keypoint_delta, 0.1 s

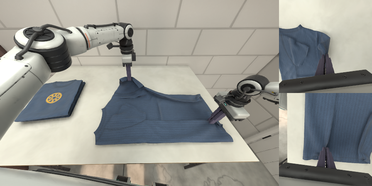R 397 474 248, 0 100 0, 0 0 100, 3. L -65 365 490, 0 100 0, -7 0 100, 4. Base. Head 8 46. Camera 503, 0 72 70, 100 0 0

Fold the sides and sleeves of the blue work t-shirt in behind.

R500500501500501496500501505 L500500500500500496500500505 B500500500 E500500
